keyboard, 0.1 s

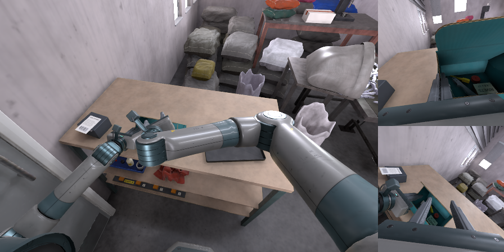R -134 472 452, -16 48 86, 89 -31 34, 60. L -252 638 554, 22 42 88, 97 -2 -23, 2. Base. Camera 738, 0 75 66, 100 0 0

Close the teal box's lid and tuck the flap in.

R> a7 r6 w14 q3 l2
